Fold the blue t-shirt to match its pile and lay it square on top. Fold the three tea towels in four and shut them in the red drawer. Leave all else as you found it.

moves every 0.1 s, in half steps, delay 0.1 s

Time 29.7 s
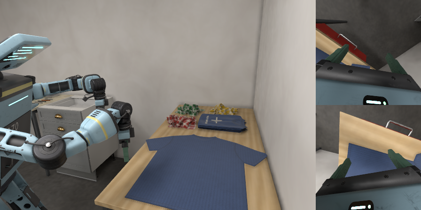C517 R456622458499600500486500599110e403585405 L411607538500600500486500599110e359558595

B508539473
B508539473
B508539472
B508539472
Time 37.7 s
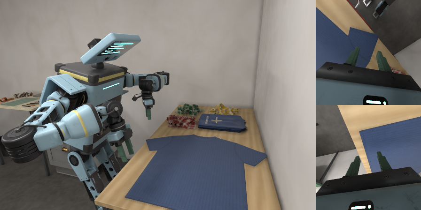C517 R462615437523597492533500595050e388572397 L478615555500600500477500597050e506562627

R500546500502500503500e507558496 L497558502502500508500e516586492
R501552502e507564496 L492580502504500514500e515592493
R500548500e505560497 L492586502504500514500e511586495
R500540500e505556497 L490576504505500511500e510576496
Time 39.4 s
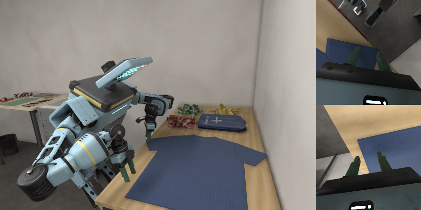C517 R463639437523597492533500595050e392608395 L473653556481598507478489597050e512607624

R499504498e490490504 Le493490504
Re486480504 L500502500e490484506
Re487476506 Le486480508
Re487472506 Le485474507
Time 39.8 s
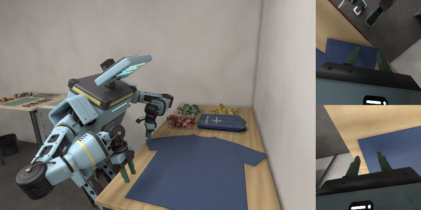C517 R462639437523597492533500595050e391606396 L473653556481598507478489597050e511605625

Re487472506 Le485474507
R500500500e490476506 L500500500e487476506
Re491482505 Le489480505
R500498500 L500498500
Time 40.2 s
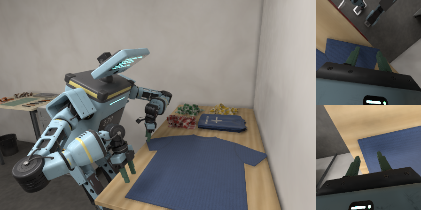C517 R463639437523597492533500595050e388600397 L473653556481598507478489597050e508599626

L500500500
R501500502
L500498500
R500500500
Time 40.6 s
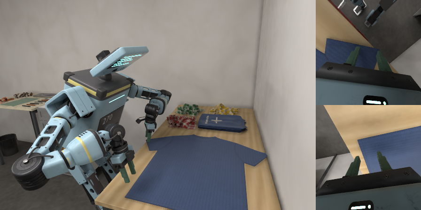C517 R463639437523597492533500595050e388599398 L473653556481598507478489597050e507598627

hold
R500504500 L500500500499500498500
R498522501 L502504496498500492500
R497540502500502500500 L504508495496502486500
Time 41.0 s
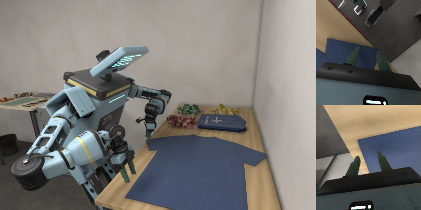C517 R463641437523597492533500595050e387600398 L474653556484598506478490597050e507598627

R497552502499504498500 L503510493494502483500
R497554502 L505510492493502481500
R495550503500502500500 L506510494494504483500
R497538502 L504506495494502487500
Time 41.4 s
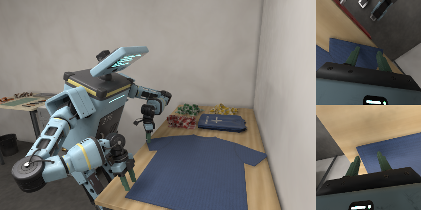C517 R462652438523597491535500594050e385602399 L474655555495600502479497598050e507600626

R498520501
hold
hold
R500500500 L500502500
R500502500 L500504500
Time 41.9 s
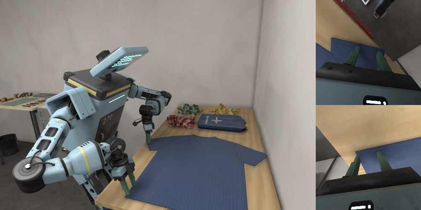C517 R461655438523597491535500594050e385604400 L475656554499600500479500598050e507601625

R502504499 L500504500
R503506501 L500504500
R503506501 L500506500
R500504500 L500506500
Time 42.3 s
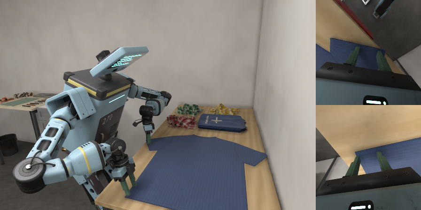C517 R462656438523597491535500594050e385605400 L475657554499600500479500598050e506601625

R500504500 L500504500
R502504499 L500504500
R502506499 L500506500
R502506499 L500506500
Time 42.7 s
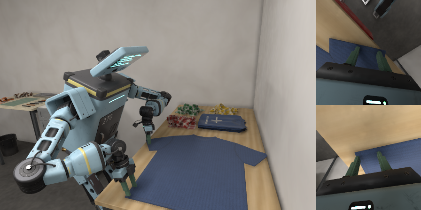C517 R462657438523597491535500594050e385605400 L475658554499600500479500598050e506602625

R502504499 L500504500
R500504500 L500504500
R500504500 L500504500
hold
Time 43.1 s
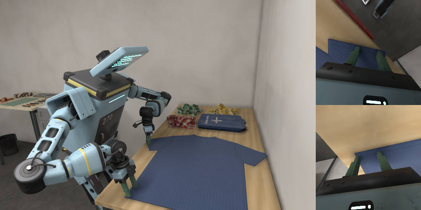C517 R462658438523597491535500594050e385606401 L475659554499600500479500598050e506602626

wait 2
R500502500 L500502500
R502504499 L500504500
R502504499
R502506499 L500504500
hold
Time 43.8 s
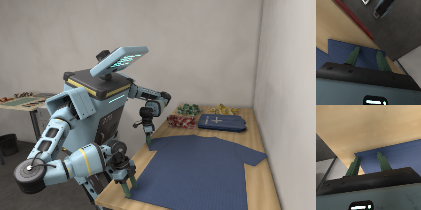C517 R462659438523597491535500594050e385606401 L475659554499600500479500598050e506602626

R500504500 L500506500
hold
hold
L500504500
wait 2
R501506502500500500491 L502504499500500500491
R503506505 L503504493
R505504511 L503506489500500500491
R505504511502500499491 L503504486
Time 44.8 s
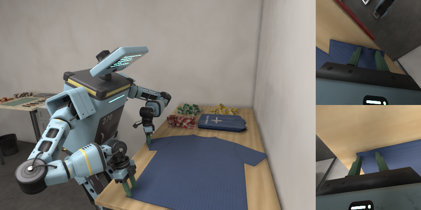C517 R463659439523597491535501594041e386607401 L475659553499600500479500598034e506603624

R506506513 L503504486500500500491
R506506513500500500491 L503504486
R506506513 L504504488499500498491
R506506513501500502491 L504504488
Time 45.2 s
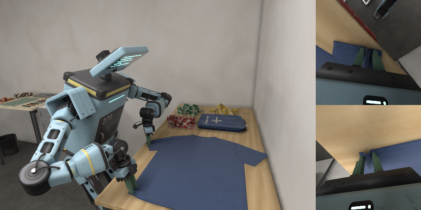C517 R464659441524597490535501594023e387609402 L475659551499600500479500598018e507603622

R504506514 L504504488500500500493
R501506506502500499493
R501506502502500499500 L502504496500500500497
R500506500501500502497
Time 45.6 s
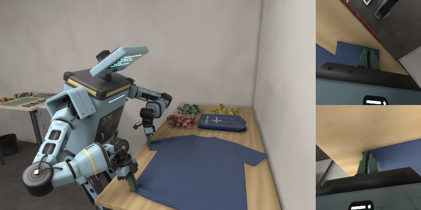C517 R464659443524597491535500594007e389611403 L476659549499600500480500598005e507604620

L500506500500500500497
L500504500
hold
R501506502500502500497
hold
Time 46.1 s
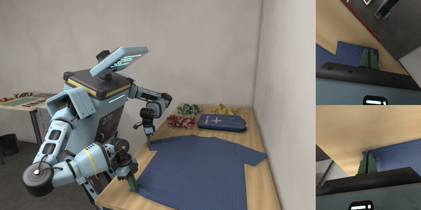C517 R464659443523597491535500594004e389611403 L476659549499600500479500598004e507604620

hold
R500496500503498501500 L502486499502504499500
R503486501504498502500 L505466497501506497500
R504480500503500505500 L509456495499508498500
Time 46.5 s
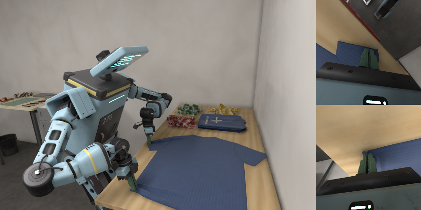C517 R464658443523597491535500594004e389611403 L476658549500600500481500598004e508603620

R505480497501500506500 L511456495500510500500
R510480496501500506500 L517456494501510502500
R511480495504500507500 L523456491501510502500e511464495
R513480494504500507500 L527460491500512500500
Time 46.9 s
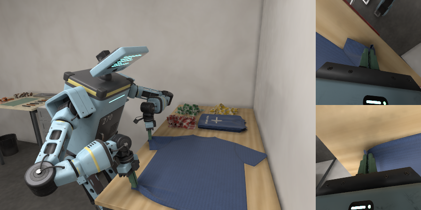C517 R466654442519598493535500594004e392611403 L479648548500600500487500599004e510598619

R513480494502500508500 L530460488500512500500
R516482495502500508500 L533462489500512500500
R517482494502500508500 L539462488500514500500
R519482493502500508500 L543466486500514500500
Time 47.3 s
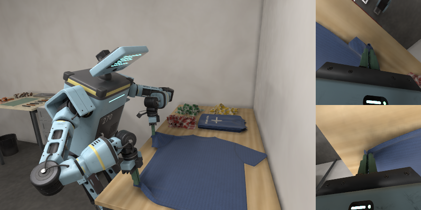C517 R469649441514599496535499594004e398611403 L485639545500600500496500600004e512590618

R521484492502500508500 L544468485500514500500
R523486491504500510500e532490499 L548470482500516500500
R523486491504500510500e534478494 L550472481500516500500
R524486490504500510500e534474494 L554476481499516498500
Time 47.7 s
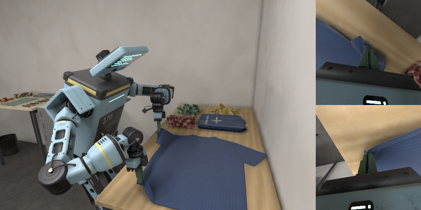C517 R474645439506600498535499594004e407608403 L497631541500600500509500600004e514584616

R524488490504500510500e533476496 L556478480501516497500
R527490491504500510500e533476496 L556480480502516499500
R527492491504500510500e534476498 L557484479500518500500
R527492491504500510500e532474499 L560488480500518500500
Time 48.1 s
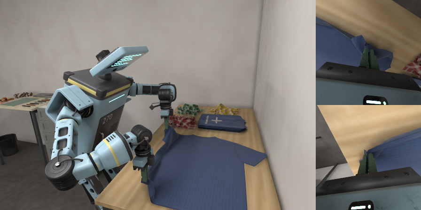C517 R480643437498600501535499594004e414603402 L509626537500600501522499598004e515581613

R526492489504500510500e532474502 L560490480499518498500
R528494488504500510500e532476502 L560494480499518498500
R529496489504502510500e533478504 L560498480500516500500
R527498491504500510500e533484508 L558502481500516500500
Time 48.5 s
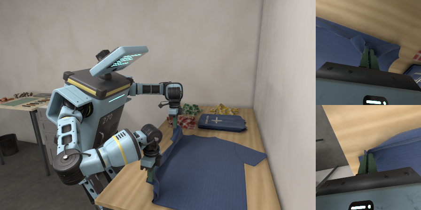C517 R485642435492600504535499594004e420599403 L521624533500600500533500594004e516580609

R527498491504500510500e531484509 L558504481501518497500
R526500489502500508500e531482509 L557508479501518497500
R527502491502500508500e532486511 L556512480500516500500
R524504490504500510500e532486511 L554514481500516500500
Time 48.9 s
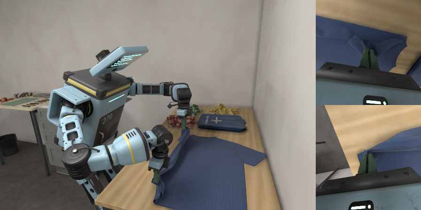C517 R491641432484599506535500594004e427595405 L534626528500600500545500589004e517579603

R523508491504500510500e531484512 L552518482499516498500
R523508491502500508500e530488515 L548520482499514498500
R521508492502500508500 L544524485499514498500
R521512492502500508500 L543528486502514499500
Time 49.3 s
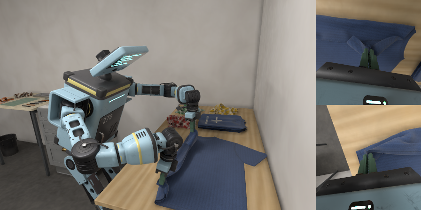C517 R496643430477597509535500594004e434592407 L545629524500600500555500583004e517579596

R519512493502500508500 L541528487502514499500
R517514494502500508500 L537532487499514498500
R515514493501500506500 L531534490499512498500
R511516495503500505500 L527536491500512500500
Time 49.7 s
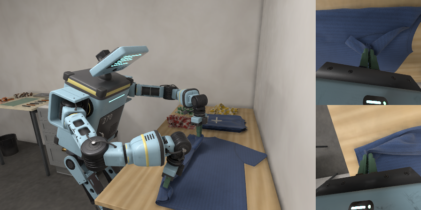C517 R501646429471595511535500594004e440592412 L554636521500600500564500577004e516582588

R510516496503500505500 L523538491500512500500
R508518498501500506500 L519540493499510498500
R508518498500500504500 L516540495499510498500
R506520499500500504500 L512542497500508500500
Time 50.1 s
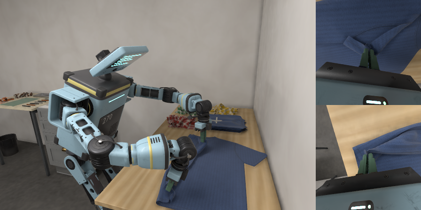C517 R503650428466593513535499594004e445594416 L560646519500600500571500570004e515586581

R502520499500500504500 L506540499502506499500
R500512500 L502526499
L499508498500502500500
hold
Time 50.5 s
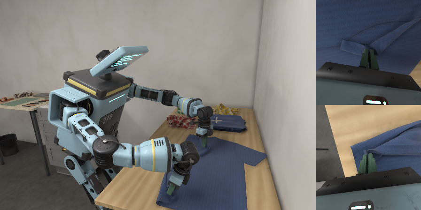C517 R504653428464592514535500594004e447595418 L561652518501600500574499568004e514589579

hold
R492492502502500503500 L485474507501498502500e509484518
R483482506504502507500e495488489 L470448512503496505500e512472530
R476478507502502508500e493478485 L462440514506494506500e511472529
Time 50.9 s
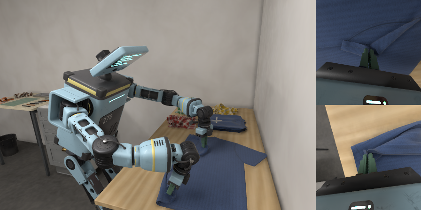C517 R503652428462591515535499594004e446594417 L559648519500600501573500568004e515586583

R476480507502500508500e493478485 L461446512506494506500e507476524
R478482506502500508500e492482486 L463450513504494507500
R478484506502500508500e488486488 L463452513504494507500
R478484506503500505500e488488488 L462458514503494505500
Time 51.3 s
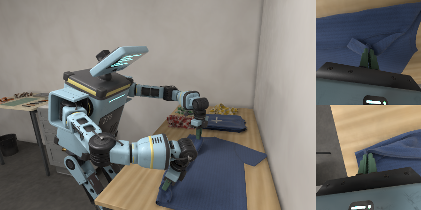C517 R497647430457589516535500594004e444590414 L551637522495600505570500572004e517581588

R478484506503500505500e487486487 L462462514503494505500
R476488507e489484486 L459468513503494505500
R475490508500502504500e485480483 L457468514503492505500
R475488508502502503500e485478483 L454466514502492503500
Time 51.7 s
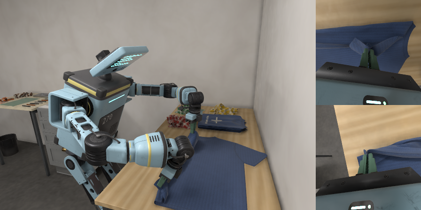C517 R492644431454587517535500594004e441586410 L542628525492599507566500575004e517578594

R473488509502500503500e483486484 L452472518502492503500
R476488510e483488487 L456474515502492503500
R476492507502500503500e487488489 L461478512502494503500e500484519
R484494505e494488494 L470486509502496503500e500478512
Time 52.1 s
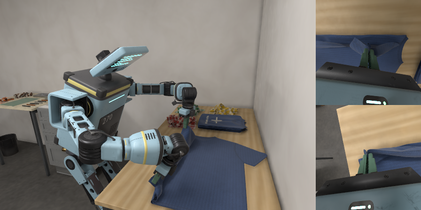C517 R487642433453586518535500594004e438582407 L532622529490599508561500579004e517576599

R490498504500500504500e499492498 L483492506502496503500e500482507
R498498501500500504500e507496503 L498500501502500503500
R503502498503500505500e511502507 L512512497502502503500
R510506496503500505500 L525520492502504503500
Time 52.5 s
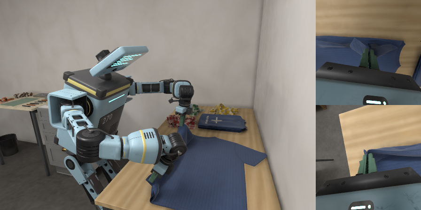C517 R485641434450584519535500594004e438582408 L529621530487599509560500580004e517574599

R514510496501500506500 L532528487504506502500
R516512495502500508500 L538538486504508502500
R517510494502500508500e527500521 L543538486501508502500
R517510494501500506500e524494520 L539538488501508502500
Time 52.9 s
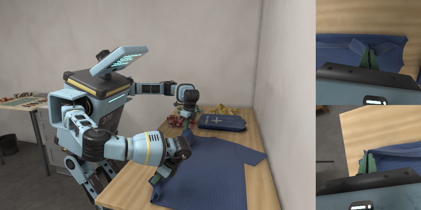C517 R488643433445581521536499593004e444583412 L537628527485598512564500577004e517577592

R516508495502500503500e523496519 L533538489502508499500
R511510495502500503500 L529536489499508498500
R510512496500500504500 L525534492500506500500
R510512496 L522532494500506500500
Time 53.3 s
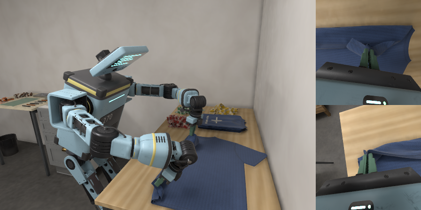C517 R491645432443579523536499593004e449583416 L544636524485598513568501573004e516580585

R510512496501500502500 L519534493499508498500
R510512496502500503500 L519534493499508498500
R510512496 L519534493502506499500
R508512498499500503500 L515536493500506500500
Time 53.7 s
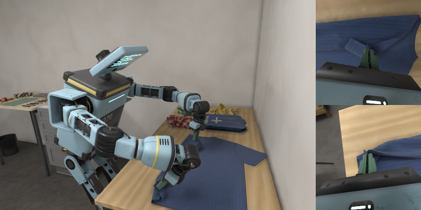C517 R493648431441577523536499593004e452585420 L549644523486598514572500569004e515583580

R505512497 L511534495500506500500
R504508500 L508520498
hold
L500500500
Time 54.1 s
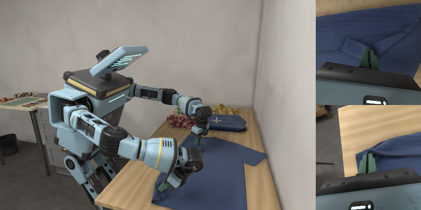C517 R494650431440576523536500593004e453586422 L551649522486598515574500567004e514585577

hold
R500500500501500502536 L500500500500502500536
hold
L500500500500500500500
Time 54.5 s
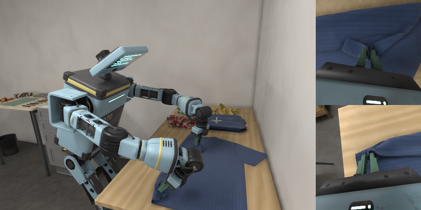C517 R494650431439576523536500593026e454587422 L551649522487598515575500567028e514585577

hold
hold
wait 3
R502498499499500498500 L500498500
R513482494499500494500 L506482499498498497500
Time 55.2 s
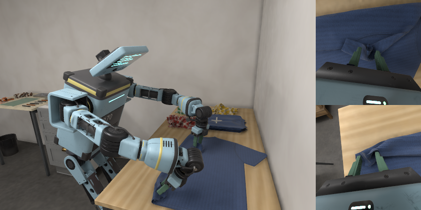C517 R495650431440576523536500593040e454586422 L551649522487598515574500567040e514585577

R527464491496500490500 L514466496494496494500
R532458487494500487500 L516460495493494493500
R531460490495500484500 L511462495492494491500e508476521
R529464489494500483500 L510464496490494492500e508476528
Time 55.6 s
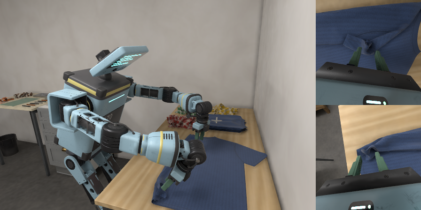C517 R501642428447582521536500593040e454581422 L554641521492599509572499570040e515581580

R527466491494500483500 L508464498490494492500
R526466489493500481500 L507466500491492489500
R526466489493500481500 L507464500491490489500
R526468489492500479500e489468486 L505466501489490490500
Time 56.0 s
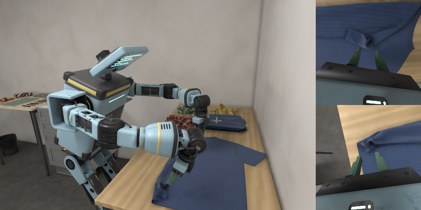C517 R506635426458589516536499593040e453577420 L555634521498600503568499573040e517578585

R524470490491500477500 L505468501489490490500
R522470489491500477500 L507466503490490487500
R522472489493500476500 L505466504490490487500
R522474489491500473500 L504468507490488487500
